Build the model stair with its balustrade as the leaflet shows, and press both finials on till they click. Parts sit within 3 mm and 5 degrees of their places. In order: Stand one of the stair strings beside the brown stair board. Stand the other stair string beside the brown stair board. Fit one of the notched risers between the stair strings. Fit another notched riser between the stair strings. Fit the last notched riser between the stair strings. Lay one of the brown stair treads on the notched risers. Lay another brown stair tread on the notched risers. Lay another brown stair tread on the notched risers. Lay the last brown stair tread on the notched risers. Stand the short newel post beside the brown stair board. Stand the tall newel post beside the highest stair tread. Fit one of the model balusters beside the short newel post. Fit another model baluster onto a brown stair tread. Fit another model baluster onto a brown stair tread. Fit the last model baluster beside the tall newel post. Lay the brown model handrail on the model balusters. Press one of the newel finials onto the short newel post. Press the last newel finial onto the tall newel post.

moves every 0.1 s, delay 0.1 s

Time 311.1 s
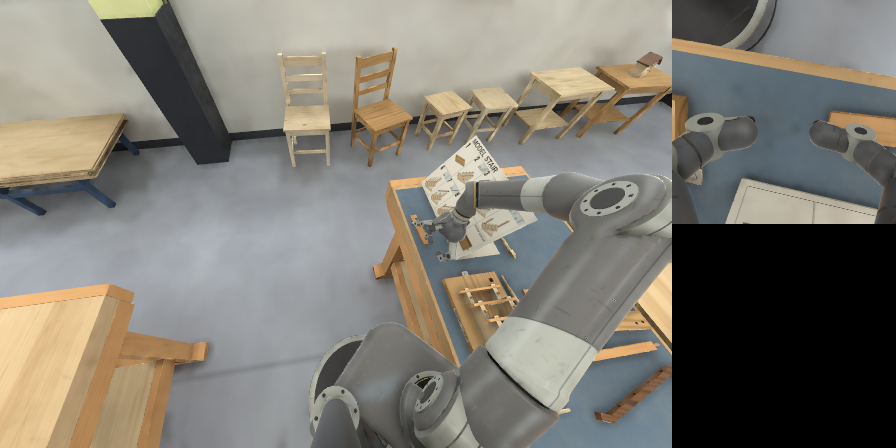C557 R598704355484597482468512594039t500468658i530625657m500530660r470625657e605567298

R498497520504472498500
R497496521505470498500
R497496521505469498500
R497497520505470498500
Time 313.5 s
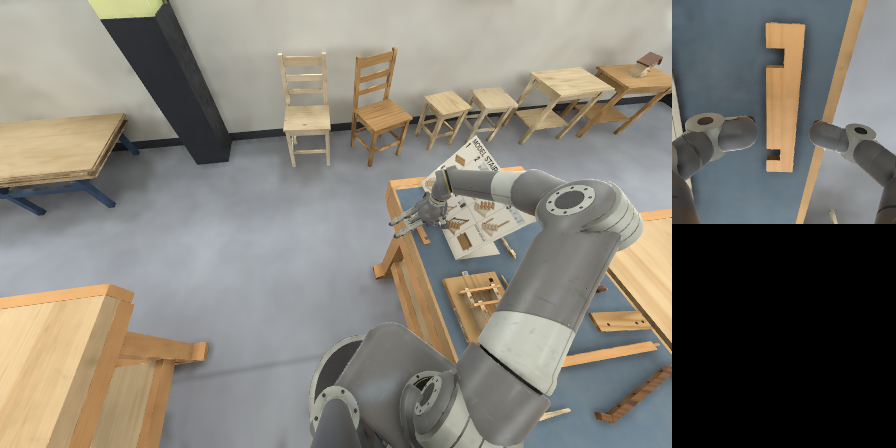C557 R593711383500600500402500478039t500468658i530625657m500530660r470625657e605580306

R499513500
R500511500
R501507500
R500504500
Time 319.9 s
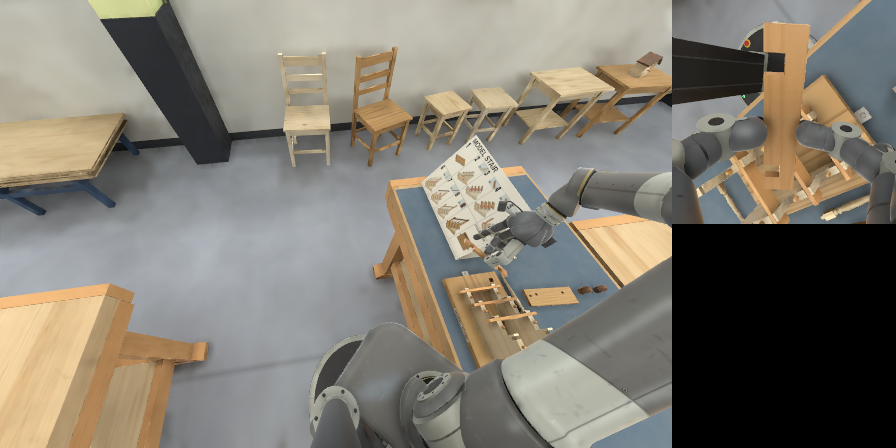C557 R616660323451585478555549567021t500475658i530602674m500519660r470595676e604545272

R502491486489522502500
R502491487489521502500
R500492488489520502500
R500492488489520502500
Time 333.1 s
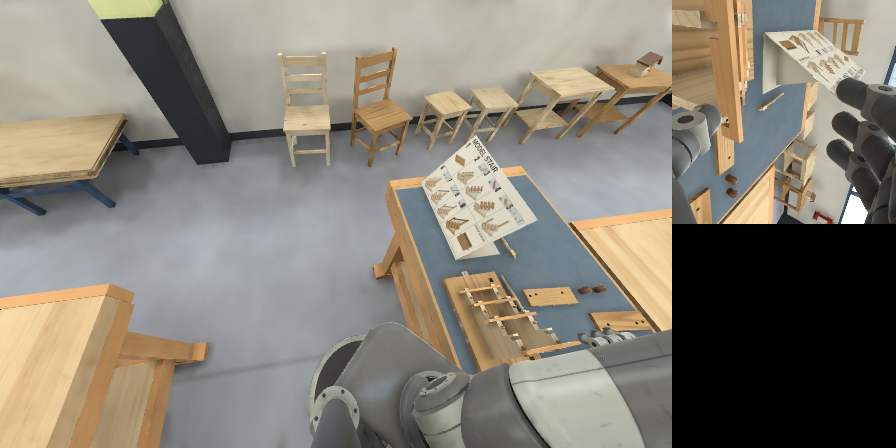C557 R645645260487555583491416554089t500437676i530547678m500549678r470549678e606541258

R503479506486500498500t500511500i500488500m500488500r500488500
R503483507488501498500t500511500i500488500m500488500r500488500
R503486507489500498500t500512500i500488500m500488500r500488500e474496525
R503487507489500499500t500512500i500488500m500488500r500488500e482508540
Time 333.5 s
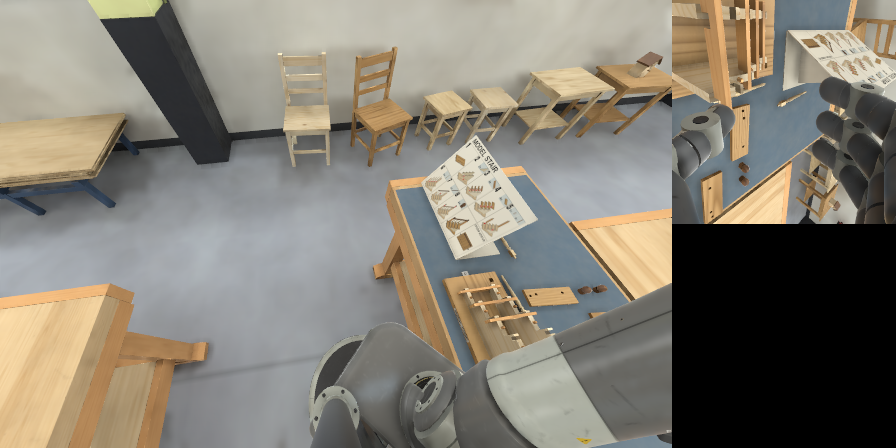C557 R646637262490570570489429570063t500449676i530533678m500535678r470535678e590535267

R504488510488500499500t500512500i500489500m500488500r500488500e485520553
R505490514487499498500t500512500i500495500m500495500r500495500e485529559
R506492517486499498500t500512500i500496500m500495500r500495500e486536560
R508495519485500498500t500512500m500497500r500497500e488544559
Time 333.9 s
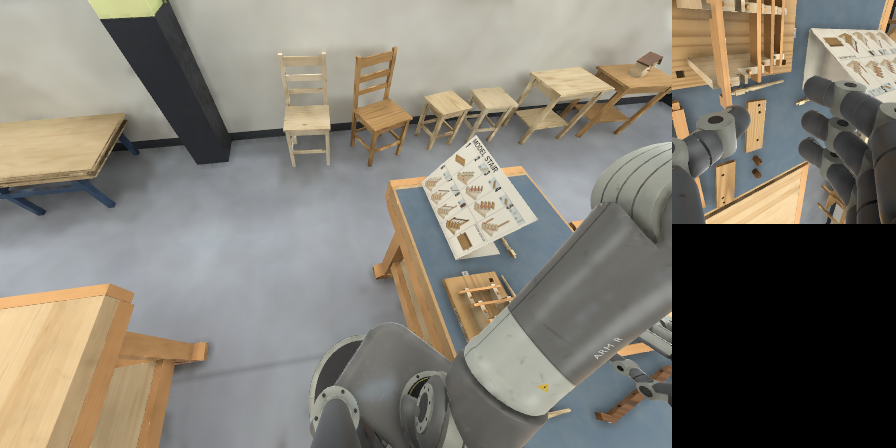C557 R648632267492584554487445583040t500462676i530524678m500525678r470525678e583546292

R510498521485500498500t500512500i500498500r500497500e489551556
R510500523485500498500t500501500m500499500e491555549
R510501522485500498500t500502499i500497499m500497499r500497499e493558543
R509502520485500498500t500502500i500501500m500499500r500499500e494558536
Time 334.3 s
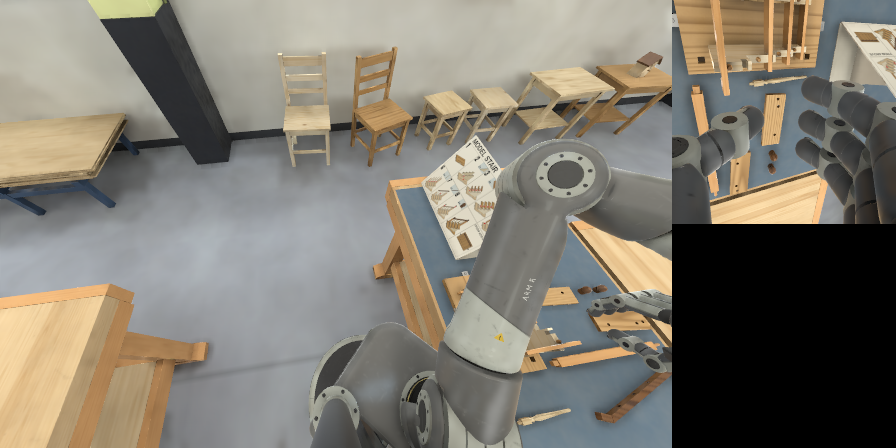C557 R653631276496595532486467593030t500469676i530522678m500522678r470522678e578570314

R508504519485500498500t500505500i500499500m500499500r500499500e495556528
R503508511487500499500t500507499i500498500m500498500r500498500e496552522
R496513501490500499500t500503500i500500501m500501500r500501500e498544515
R490517491494500499500i500499500m500499500r500499500e499536510
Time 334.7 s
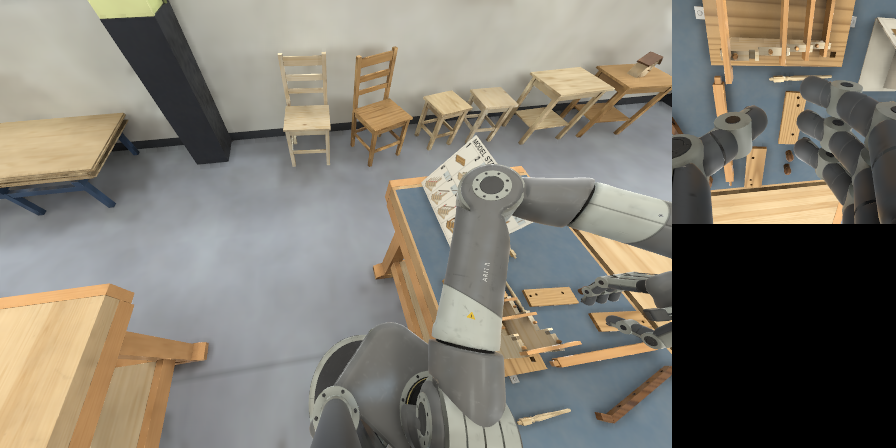C557 R653634281499599512485488598022t500475675i530521678m500521678r470521678e575592324

R485519482497500500500t500501500i500501500m500501500r500501500e499524506
R482520477i500501500e500515503
R479522474t500501500r500501500e499510502
R480523475
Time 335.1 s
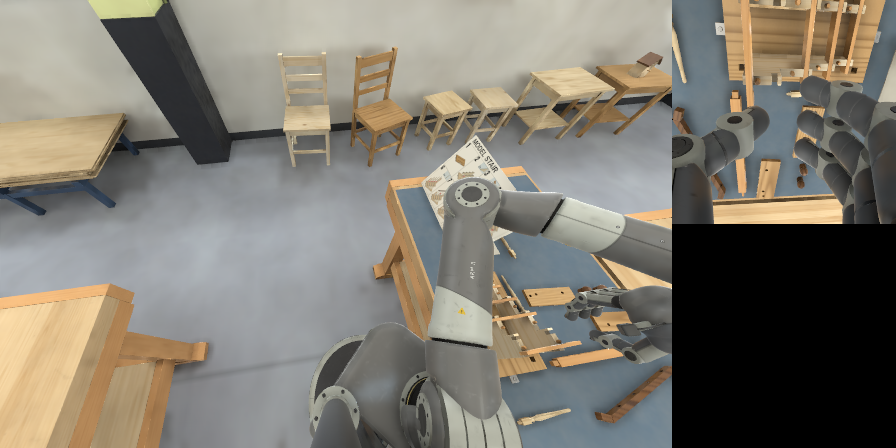C557 R646643271499599510485490598023t500475675i530522678m500522678r470522678e574601327

R483523480
R488520485
R492516490
R495512494
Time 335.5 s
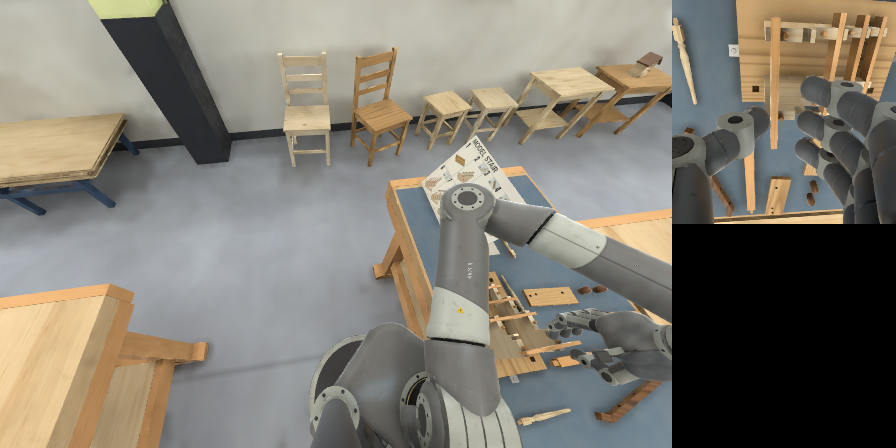C557 R640652264499599510485490598023t500476675i530522678m500522678r470522678e575606327

R499508498
R500504500
hold
hold
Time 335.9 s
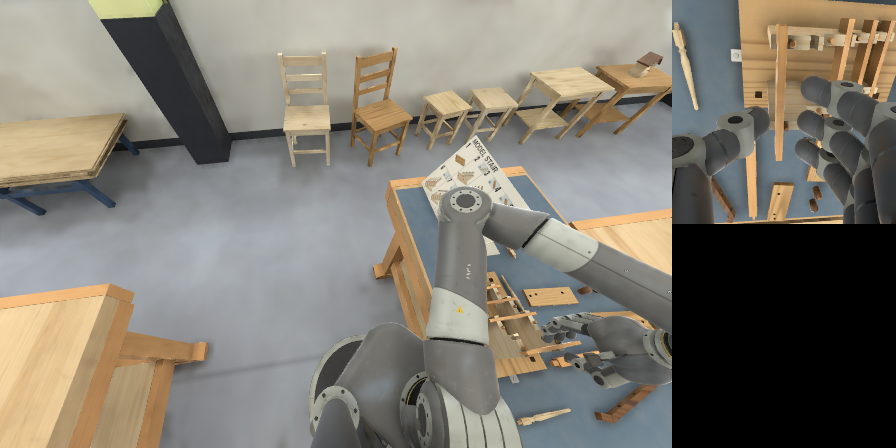C557 R640654264499600510485490598023t500476675i530522678m500522678r470522678e575608328

R500503500
R501508500
R501512500499499500500
R501514500
R501513501500499500500
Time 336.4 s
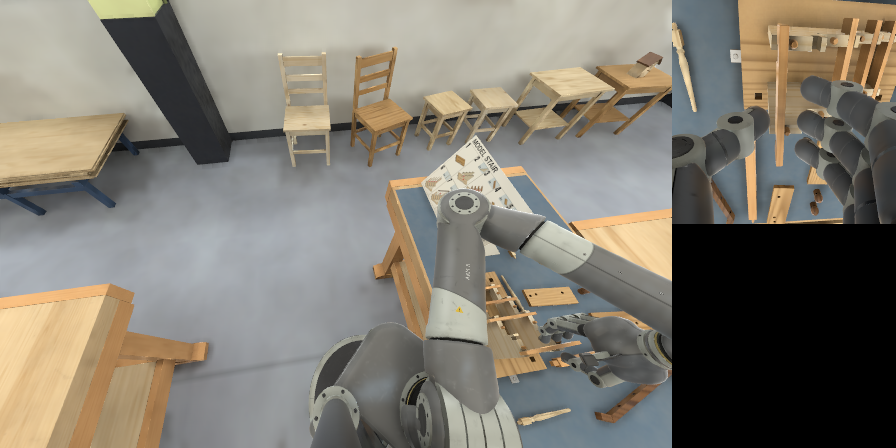C557 R640658264499600509485491598023t500476675i530522678m500522678r470522678e575613328

R500512500
R500511499
R500511500
R500509500
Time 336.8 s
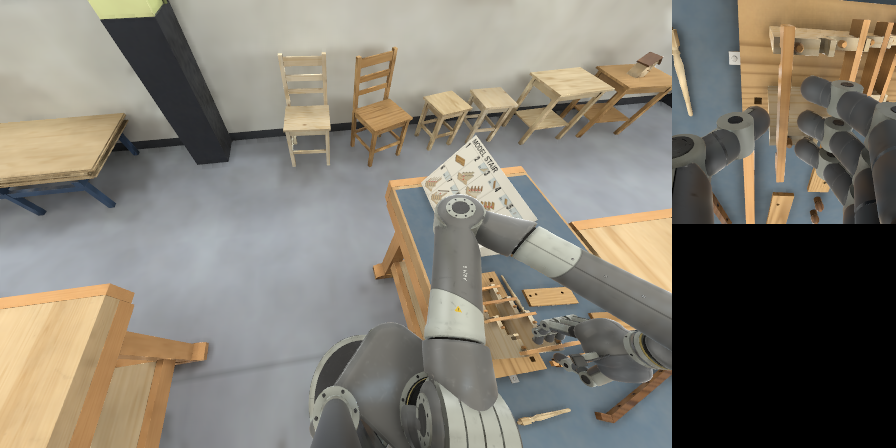C557 R640664264499600509484491598023t500476675i530522678m500522678r470522678e575618328

R500505500
hold
hold
R500500500t500503500i500496500m500496500r500496500
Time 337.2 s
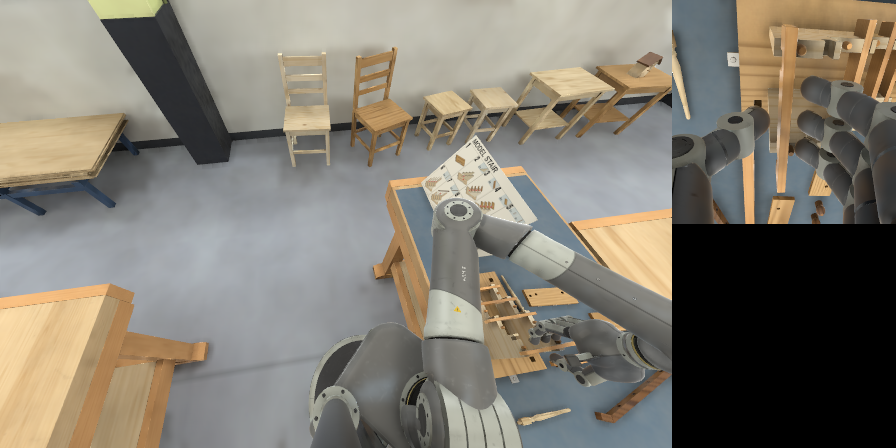C557 R640666264499600509484491598022t500476675i530522678m500522678r470522678e575619328

Rt500504500i500495500r500495500
Ri500495500m500496500
Rt500504501i500495500m500495500r500495500
Rt500504501i500495500r500495500
Rt500504500i500495500m500495500r500495500
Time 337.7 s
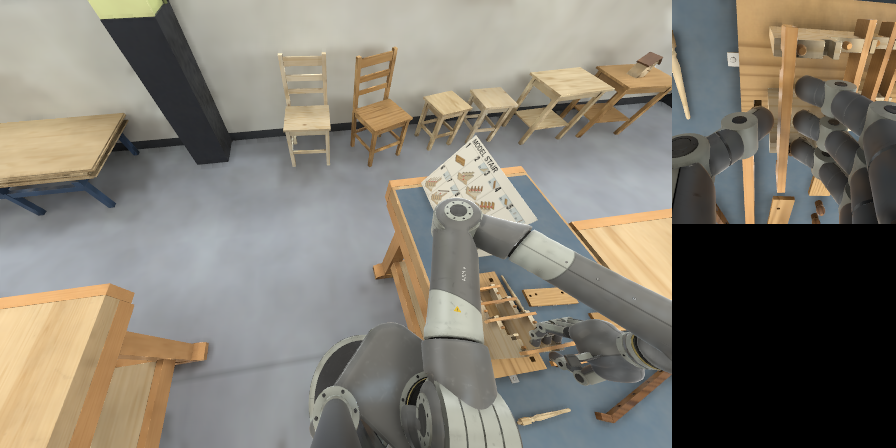C557 R640666264499600509484491598013t500480676i530516678m500516678r470516678e575619328

Rt500505500i500495500m500495500r500495500
Rt500505500i500495500m500495500r500495500
Rt500501500i500494500m500495500r500495500
Rt500505498i500497499m500498499r500497499
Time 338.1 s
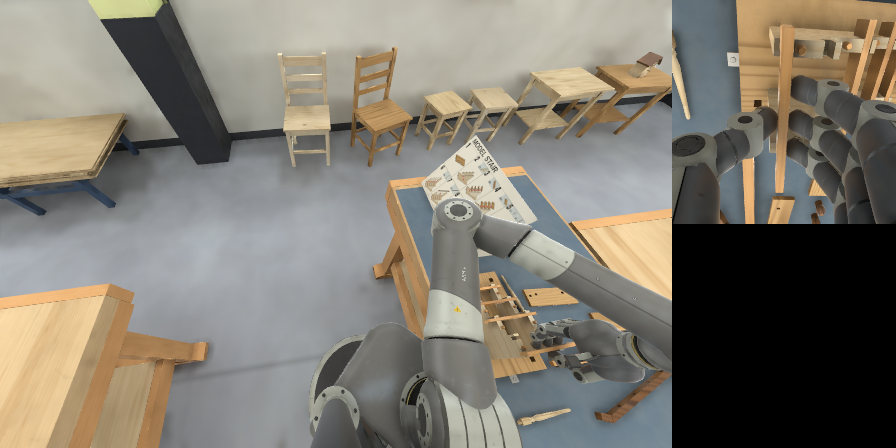C557 R640666264499600509484491598005t500483676i530512679m500512678r470512679e575619328

Rt500516492i500492496m500493496r500492496
Rt500527486i500488493m500488494r500488493
Rt500529484i500486493m500486494r500486493
Rt500528485i500485493
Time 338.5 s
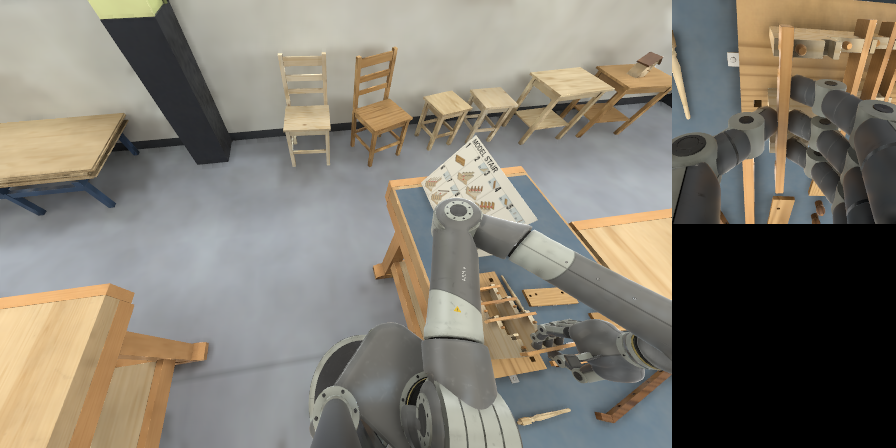C557 R640666264499600509484491598002t500485675i530510678m500510677r470511678e575619328

Rt500527486r500485494
hold
hold
R500497500
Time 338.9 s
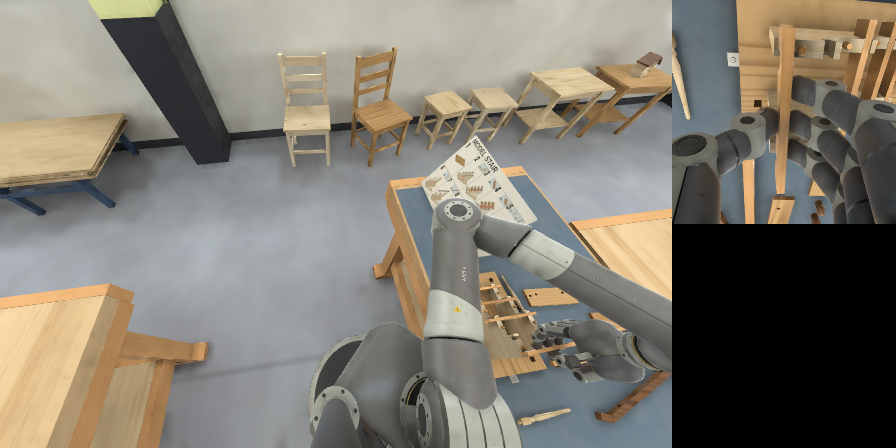C557 R640666264499600509484491598002t500485675i530510678m500511677r470511678e575619328

R500494500
R499492502
R498491505
R497491509500501500500
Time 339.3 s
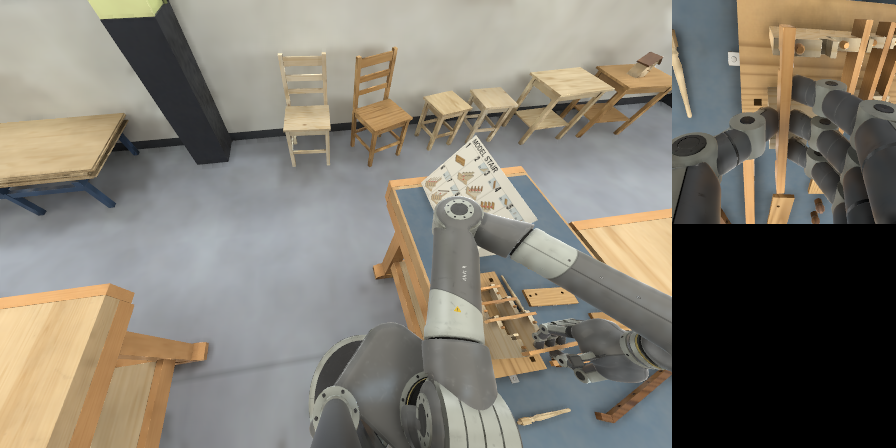C557 R640663265499600509484491598002t500485675i530510678m500511677r470511678e574616328

R496493512
R495498514
R495504514501501501500
R496507510
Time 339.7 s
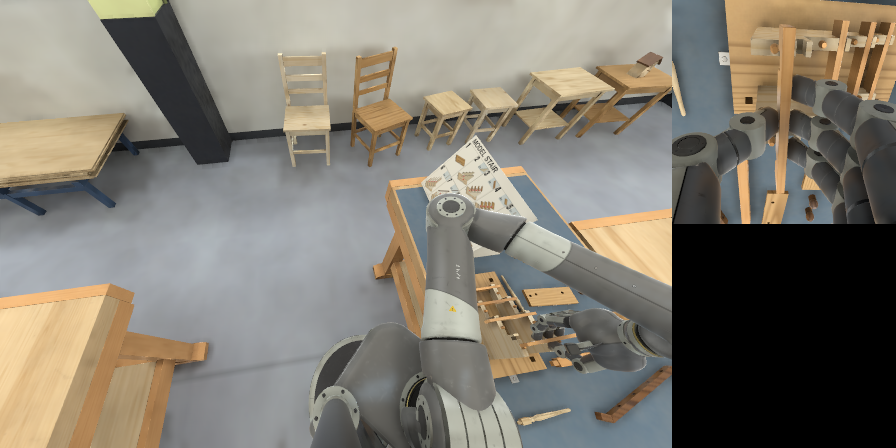C557 R638661270499600509485491598002t500485675i530510678m500511677r470511678e568617329

R498508506
R499507503
R500505501
hold
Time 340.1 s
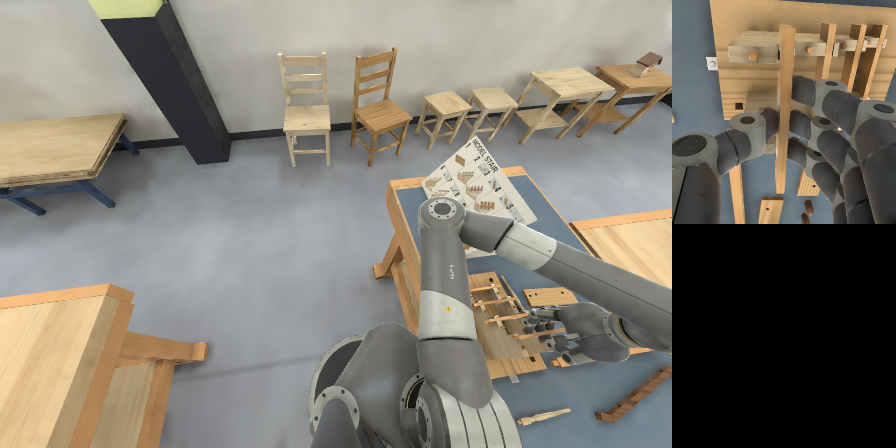C557 R637665273498599510486490598002t500485675i530510678m500511677r470511678e567620330

hold
hold
R499501499
R499502499501500499500
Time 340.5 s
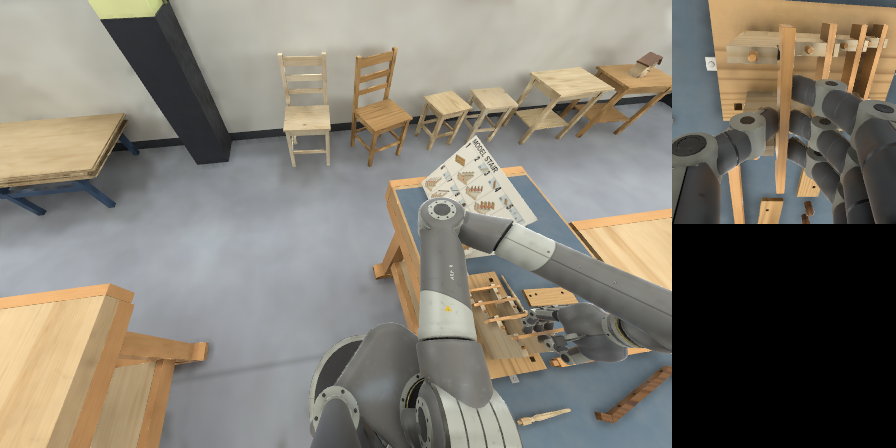C557 R637665273498599510486490598002t500485675i530510678m500511677r470511678e567620330

R499505500
R500508500
R501508500
R500507500
